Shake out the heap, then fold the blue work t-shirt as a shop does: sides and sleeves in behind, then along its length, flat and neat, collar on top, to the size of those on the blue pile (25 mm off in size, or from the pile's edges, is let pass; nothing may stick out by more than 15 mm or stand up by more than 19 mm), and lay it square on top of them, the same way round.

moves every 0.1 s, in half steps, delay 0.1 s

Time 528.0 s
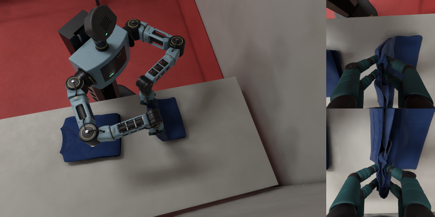C568 R507798341506600503595494532002t519493630i519511631m481512631r481492631e430753321 L495798386507600501598493516005t518511630i519490630m481491631r481511631e532750449

R500444504e504448502 L500444504e502448502
R500430504e504438502 L500430504e500440500
R498430502e504436502 L498428502e500438500
R498432502e502440502 L498432502e500440500
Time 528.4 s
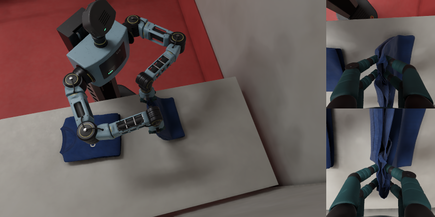C568 R507790342506600503595494532002t519493630i519511631m481512631r481492631e430746322 L495789386507600501598493516005t518511630i519490630m481491631r481511631e532742449

R498442502e502446502 L498442502e500444500
R500446502e504450502 L500446502e502450502
R500446502e504448502 L500446502e502448502
R500446502e502446500 L500446504e502448502
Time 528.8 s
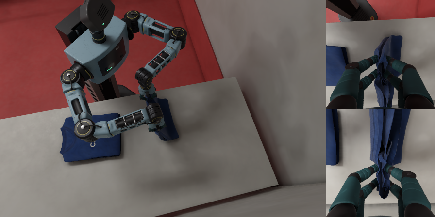C568 R507780341506600503595494532002t519493630i519511631m481512631r481492631e430737322 L495780386507600501598493516005t518511630i519490630m481491631r481511631e532733449

R498440502e502442500 L498442504e500442500
R498440502e502440500 L498440504e500442500
R498436502e502440502 L498438502e500440500
R498446502e504446502 L498446502e500448500
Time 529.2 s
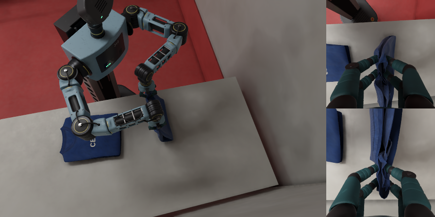C568 R507771341506600503595494532002t519493630i519511631m481512631r481492631e430728322 L495771386507600501598493516005t518511630i519490630m481491631r481511631e532724449

R500452502e504454502 L500452502e500454500
R500456502e504458500 L500456504e502458502
R500450504e504452500 L500450504e502452502
R498444504e502444500 L498444504e502446500
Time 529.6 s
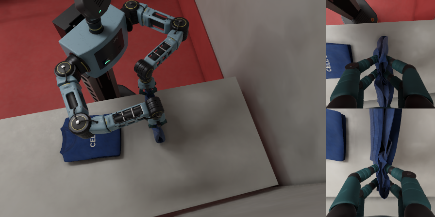C568 R507764341506600503595494531002t519493630i519511631m481512631r481492631e430720322 L495763386507600501598493516005t518511630i519490630m481491631r481511631e532716449

R498446504e502442500 L498446504e500444500
R498454502e502448500 L498456502e500450500
R498468502 L498470502e502466502
R500482502 L500482502
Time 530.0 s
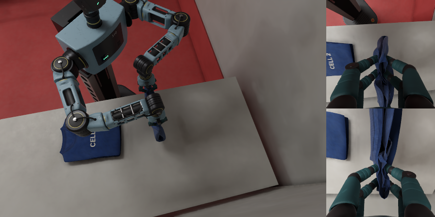C568 R507756341506600503595494532002t519493630i519511631m481512631r481492631e430711321 L495756386507600501598493516005t518511630i519490630m481491631r481511631e532708449

hold
hold
hold
hold
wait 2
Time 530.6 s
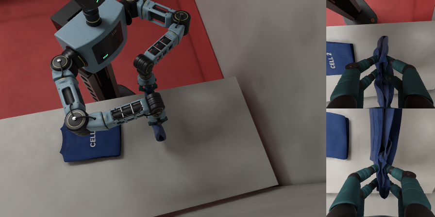C568 R507755341506600503595494532002t519493630i519511631m481512631r481492631e430709321 L495754386507600501598493516005t518511630i519490630m481491631r481511631e532705449

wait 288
R497496512498510500500 L513498515500508502500
R499494522498518500500 L528496526500516504500
R498494530498524502500 L540496535500522504500
R500492534498528502500 L546494539500524504500
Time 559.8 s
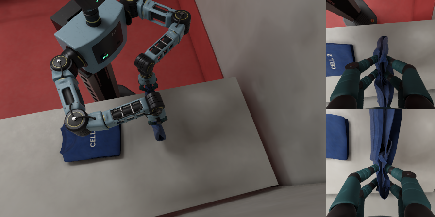C568 R507754342506600502596494528002t519493630i519511631m481511631r481491631e430708322 L496754387506600501599494513005t518511630i519490630m481491631r481511631e533705451

R500492534498528502500 L547494541500526502500
R498492532498530502500 L548494539500526502500
R498494534500530502500 L548494537500528502500
R496494536500528502500 L546494535502528504500
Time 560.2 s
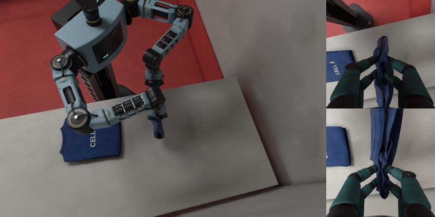C568 R507753347505600500599495513002t519493630i519511631m481511631r481491631e432708322 L504754393505600500600495499005t519511630i519490630m481491631r481511631e537706460

R498494536500528504500 L546494535502528504500
R498494538500528504500 L546494535502526502500t500477487
R497492540500530504500 L546494535502526502500
R495492540500530502500 L544494533500526502500
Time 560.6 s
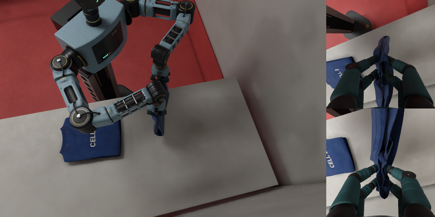C568 R507753353503600499600497498002t519493630i519511631m481511631r481491631e435707324 L511753398502600499599498484005t519511630i519490630m481491631r481511631e539707468

R495492542500530502500 L544494533500528502500
R495494542502530502500 L542494531502528502500
R495494544502530504500 L542492531502528502500
R495494544502530504500 L540492529502528502500
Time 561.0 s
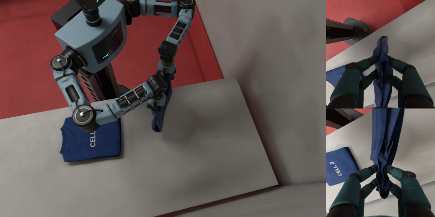C568 R506752359502600499598498481002t519493630i519511631m481511631r481491631e437707325 L519752403501600499595499470004t519511630i519490630m481491631r481511631e540708476

R495494546502528504500 L540494529502528502500
R495494548502528502500 L540494529502528502500
R493494550500528502500 L538494529502528502500
R493494550500530502500 L536492526502528502500
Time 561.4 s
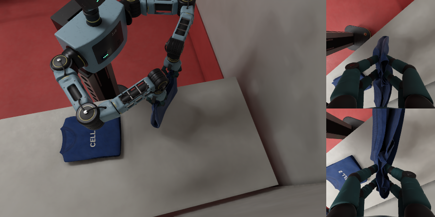C568 R506751366500600500594500466002t519493630i519511631m481511631r481491631e441706327 L525751407499600500590501456004t520511630i519490630m481491631r481511631e540708481

R493494552502530502500e523488518 L534492526502528500500
R493494552502530502500e523492518 L535494524502528500500
R493494554502530502500e525492520 L535494524502528500500
R493494554502530502500e527494522 L533494524502526502500
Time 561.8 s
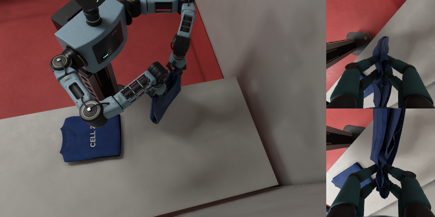C568 R505750374499600500587501451002t519493630i519511631m481511631r481491631e444705330 L531750411498600501582502443004t520511630i519490630m481491631r481511631e540708486

R494496556502530502500 L530496526502528502500
R494496558504528502500 L529496524502528502500
R494498558504528502500 L529496524502528502500
R492498560504528502500 L527498522502528500500
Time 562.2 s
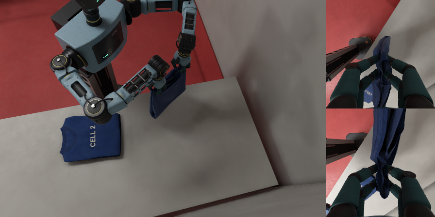C568 R505750382497600502578503438002t519493630i519511631m481511631r481491631e448704333 L537750415497600503572504431004t520511630i519490630m481491631r481511631e540709489

R492498560502530502500 L525498522502528500500
R492498562502530502500 L523498523502528500500
R494498562502530502500 L521498523504526502500
R494500564504530502500 L521498523504526502500
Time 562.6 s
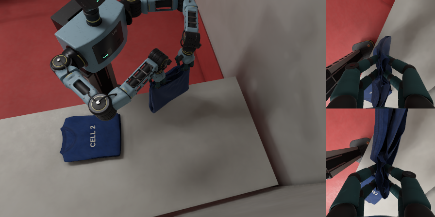C568 R504750392497600503568505427001t519493630i519510631m481511631r481491631e452704337 L541750418496600504561505421004t520511630i519490630m481491631r481511631e539709491

R494500564504530502500 L519498521504528500500
R494500564504530502500 L517498521502528500500
R494500566504528502500 L515498521502528500500
R494498566504528500500 L515498521502528500500
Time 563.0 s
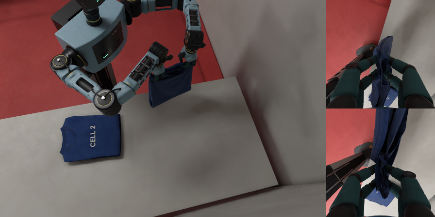C568 R504750402496600505555507417001t519493630i519510631m481511631r481491631e456704342 L545750422496600506549507413004t520511630i519490630m481491631r481511631e539709493

R496498568504528500500 L513498521504528500500
R496498568504530500500 L511500521504528500500
R498500568504530500500e524490540 L509500521504528500500
R498500568504530500500 L507498520504528500500
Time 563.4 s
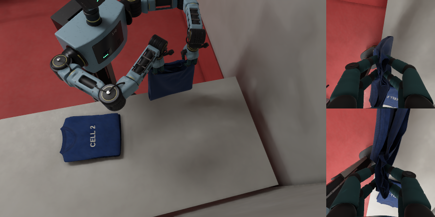C568 R504750413496600508541508409001t519493630i519510631m481510631r481491632e460704347 L548750426497600508535509407004t520511630i519490630m481491631r481511631e539709495

R498500568504530502500 L507498522504528500500
R498498570504530500500 L505498522502528500500
R498498570504530500500 L505498522502526500500
R500498570504530500500 L503498520502526500500r500466477
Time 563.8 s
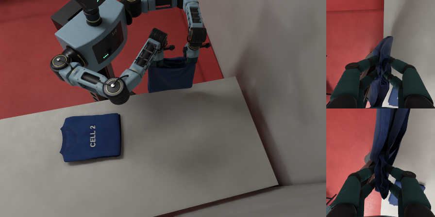C568 R504750424497599510526510404001t519493630i519510631m481510631r481490632e464702354 L549750429498599511521511403004t520511630i519491630m481491631r481511630e538709497

R500498570504528500500 L501498520504528500500
R502498570504528500500 L499498520504528500500
R502500570504528498500 L499498522504528500500
R502500566504528498500 L499498522504526500500
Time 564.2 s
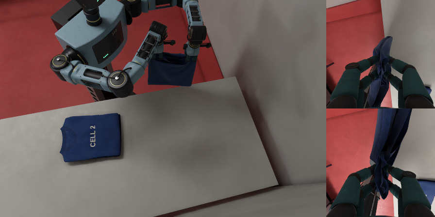C568 R505750435498599512510512401001t519493630i519510631m481510631r481490632e467702362 L550750432499599512506512401004t520511630i519491630m481491631r481511630e538709500

R499500548502522498500 L499498516502520500500
R496498528 L497498508
hold
R496498502502502500500
